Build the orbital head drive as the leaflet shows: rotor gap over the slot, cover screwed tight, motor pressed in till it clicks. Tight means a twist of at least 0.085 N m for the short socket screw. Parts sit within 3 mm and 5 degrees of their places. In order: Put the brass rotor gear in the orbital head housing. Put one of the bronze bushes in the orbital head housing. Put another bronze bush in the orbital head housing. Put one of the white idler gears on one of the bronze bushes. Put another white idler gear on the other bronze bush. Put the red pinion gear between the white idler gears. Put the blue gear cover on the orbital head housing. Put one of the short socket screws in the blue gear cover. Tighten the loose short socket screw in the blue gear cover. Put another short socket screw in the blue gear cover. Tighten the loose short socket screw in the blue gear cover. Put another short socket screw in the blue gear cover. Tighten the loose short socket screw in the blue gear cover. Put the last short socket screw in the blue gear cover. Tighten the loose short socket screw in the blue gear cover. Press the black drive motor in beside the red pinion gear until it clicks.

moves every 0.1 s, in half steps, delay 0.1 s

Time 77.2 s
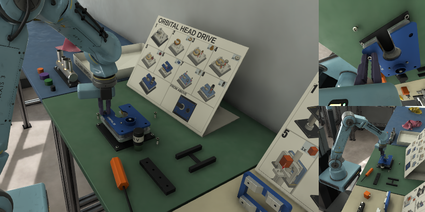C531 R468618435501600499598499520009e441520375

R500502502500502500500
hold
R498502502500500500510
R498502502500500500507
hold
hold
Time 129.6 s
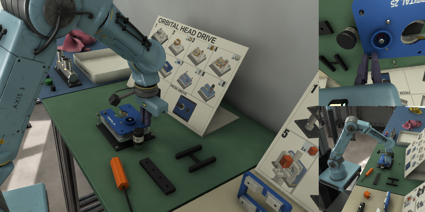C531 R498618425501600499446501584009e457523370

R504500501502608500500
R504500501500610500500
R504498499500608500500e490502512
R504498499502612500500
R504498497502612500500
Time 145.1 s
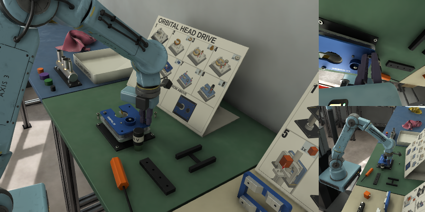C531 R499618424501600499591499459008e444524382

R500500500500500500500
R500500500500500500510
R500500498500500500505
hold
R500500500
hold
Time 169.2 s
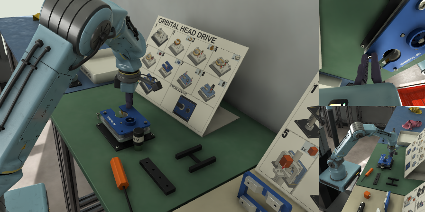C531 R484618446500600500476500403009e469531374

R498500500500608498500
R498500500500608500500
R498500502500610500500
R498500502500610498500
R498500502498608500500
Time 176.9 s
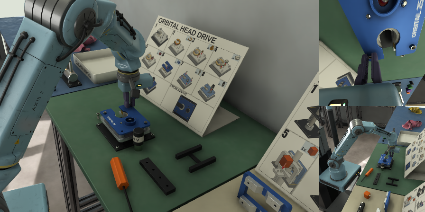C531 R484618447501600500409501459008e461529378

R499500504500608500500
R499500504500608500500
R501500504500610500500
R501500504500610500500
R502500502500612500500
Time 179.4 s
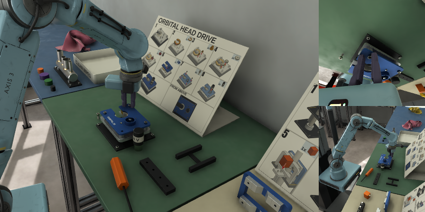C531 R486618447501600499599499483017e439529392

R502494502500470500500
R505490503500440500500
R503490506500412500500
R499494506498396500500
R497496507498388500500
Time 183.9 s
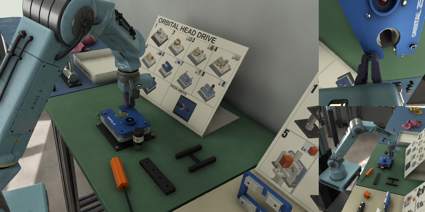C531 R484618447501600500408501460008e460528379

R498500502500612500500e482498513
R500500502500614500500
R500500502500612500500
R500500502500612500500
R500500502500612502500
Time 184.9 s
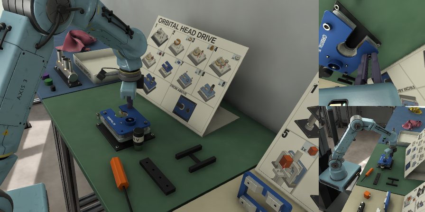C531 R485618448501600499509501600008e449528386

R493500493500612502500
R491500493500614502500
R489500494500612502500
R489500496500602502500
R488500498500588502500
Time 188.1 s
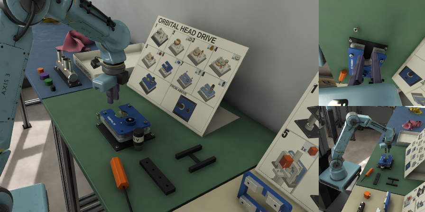C531 R472613447501600500542500591018e439524384

R468510503498418500500
R468512501500418500500
R468512501500420502500
R468514501498420500500
R468520501498422500500
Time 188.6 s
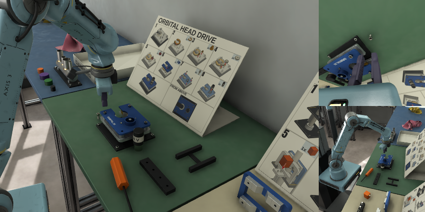C531 R463616448501600500467501595018e440523382

R468524503500428500500
R480526501500442500500
R488524500500460500500
R496516501500480500500
R498506500500494500500
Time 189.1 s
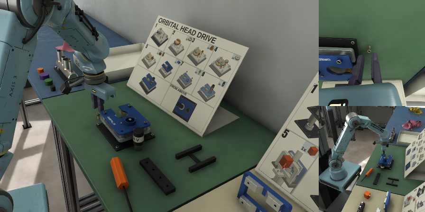C531 R458623448501600499423501564018e442524383

hold
hold
hold
R502514500
R504528499
R504528499
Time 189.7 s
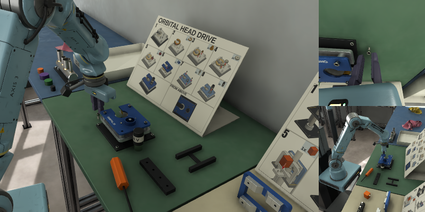C531 R458625448501600499423501564018e442525384

R502518500500500502500
R502510498
hold
hold
R500500500500500500497
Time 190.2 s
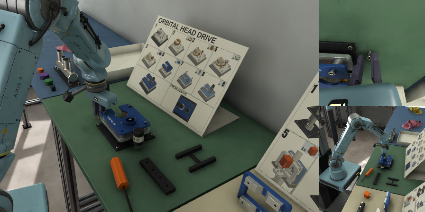C531 R458628448500600499423500564018e444526386

R500500500
R500500500500500500485
hold
hold
hold
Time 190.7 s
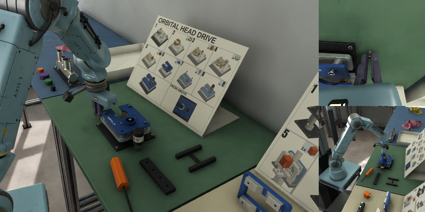C531 R458628448500600499423500564009e444526386

hold
hold
R500480500500496500500
R500460498500488500500
R506446489500464500500
R517444479500440500500
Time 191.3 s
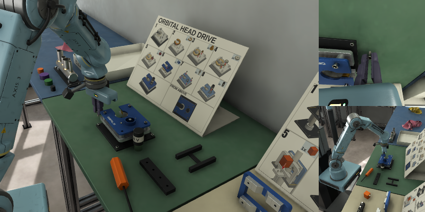C531 R458624447500600499420500560009e443525384

R525452466500428500500
R526466461500426500500
R526476459500424500500
R528480459500424500500
R526484459502426500500
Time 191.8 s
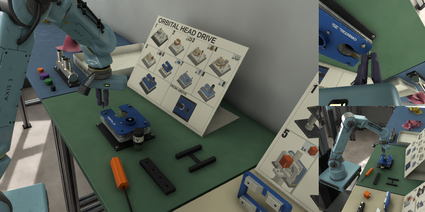C531 R464613439500600500400500500009e445520372

R528486459502424500500
R526486459500424500500
R526486461500424500500
R528486459500424500500
R530488457500424500500
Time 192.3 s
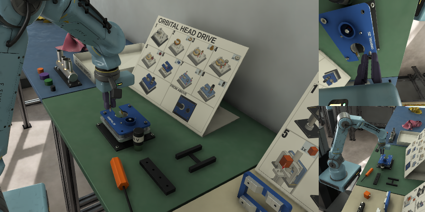C531 R471609428500600501424500435009e445517362

R530492457500424500500
R529496455502424500500
R533506452502424500500
R530518457500430498500
R520530473500446498500
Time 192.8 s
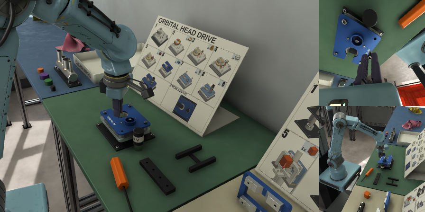C531 R480608416500600501484501401009e445515354

R508534489500464500500
R502524498500482500500
R500510500500492500500
R500500500
hold
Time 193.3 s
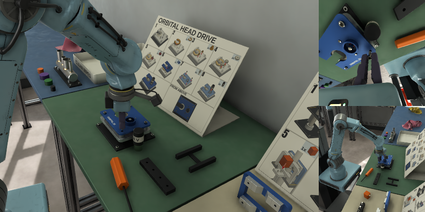C531 R482614412500600501515501401009e449516354

hold
hold
R498502500498500498500
R498504500
R498504500
R500506500498500500500
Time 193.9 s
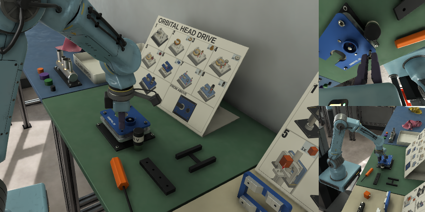C531 R482614413500600500515500401009e449517354

R500506500
R500508500
R500508498
R500508500
hold
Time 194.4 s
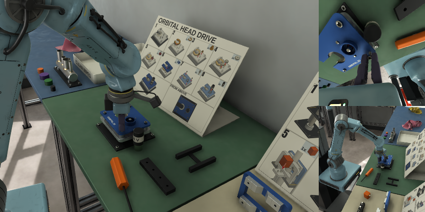C531 R482616412500600499515499401009e450517355

R500502500
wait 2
R500506500
R500508498
R500510498
R500514498500506500500
R500514500500532500500
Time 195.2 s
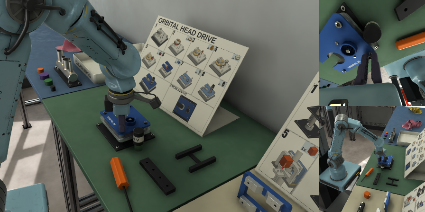C531 R482617412501600500515500401009e450517355

R498512500500560500500
R498508500500584500500
R498508500500598500500
R498500502500602500500
R496498503500602498500
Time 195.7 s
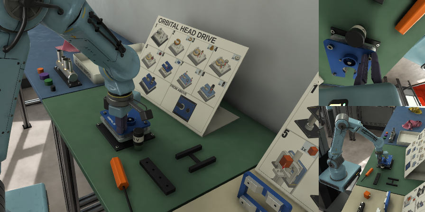C531 R481618413500600500449500414009e449517357

R498498502500602498500
R498500502500604500500
R498500502500604500500
R501500504500604500500
R501500504500604500500
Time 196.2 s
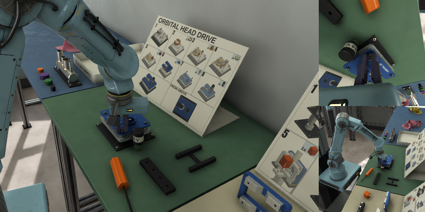C531 R481618413501600500400501492009e446517360

R501500504500606500500
R500500502500604500500
R502500502500602500500
R502500502500606500500
R502500502500606500500
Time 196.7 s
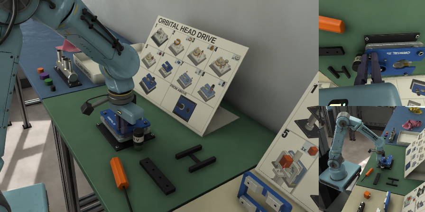C531 R482618414501600499438501579009e443517363

R504500501500608500500
R504500499500606500500
R504500499500606500500
R504500497500608500500
R504500497500608500500
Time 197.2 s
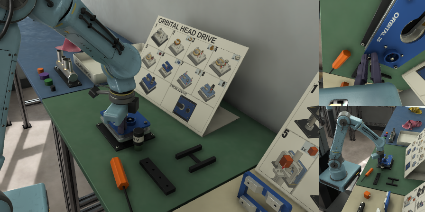C531 R483618414501600499534501594009e441517365

R502500498502608500500
R501500496502608500500
R501500496502608500500
R501500496500608500500
R499500496500600500500
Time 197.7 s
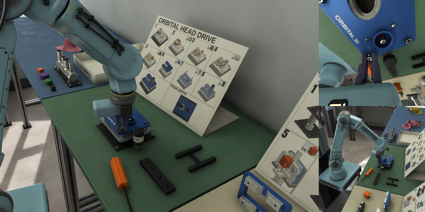C531 R483618414500600499598500521009e439517367

R499500496500588500500
R499500496502564500500
R500500498502532500500
R500500500
hold
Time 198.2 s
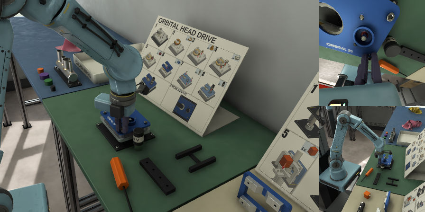C531 R483618413500600500593500463009e437517369

hold
R500500500498500500510
R500500500498500500507
hold
hold
R500498500500486500500
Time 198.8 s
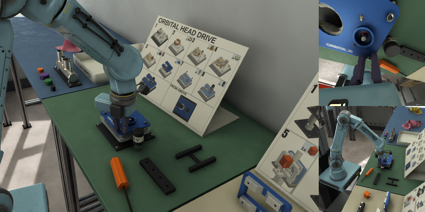C531 R483618413500600499593500463016e437517369

R504492501500456500500
R505488503500428500500
R505490505500406500500
R501494506500396500500
R499498506500394500500
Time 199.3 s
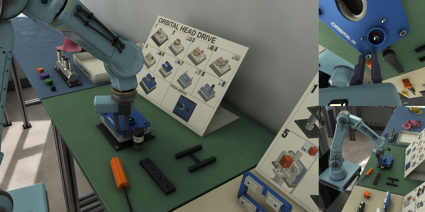C531 R484616414500600499598500522016e438517367

R497500507498390500500
R495500507498390500500
R493500505498392500500
R492500503500392500500
R494500503500392500500
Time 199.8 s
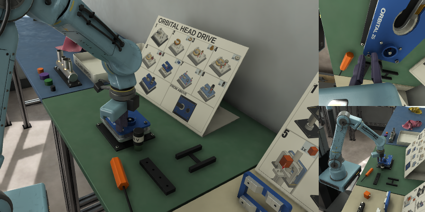C531 R483616415501600499532501595016e440517365

R494500499498394500500
R494500499498394500500
R493500497500396500500
R493500497500396500500
R493500495500394500500
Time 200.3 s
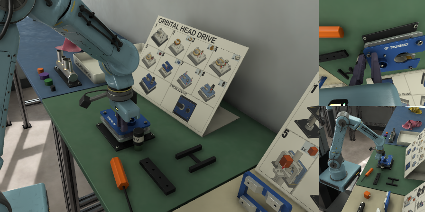C531 R481616415501600500438501579016e442516363

R495500495500396500500
R497500492500396500500
R499500494498398500500
R501500494498402500500
R501502494500398500500
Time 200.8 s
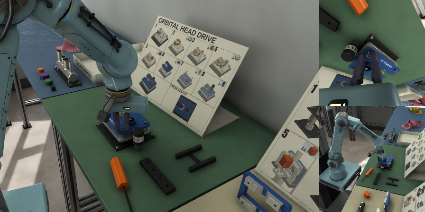C531 R480616413501600499400501494016e443516360

R501504492500398500500
R503508493500406500500
R505510495500422500500
R504508499500452500500
R503504504500482500484
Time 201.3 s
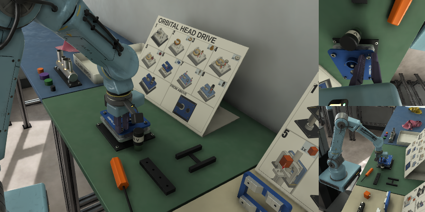C531 R481618412501600500437500422016e446516358

hold
R502500502
hold
R500500498500506500500
R498500500500530500500
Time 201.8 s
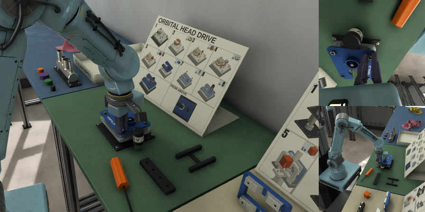C531 R481618413501600500440500420009e447517358

R498500500500558500500
R498500500500582500500
R498500502500598500500
R498500502500604500500
R498500502500606500500
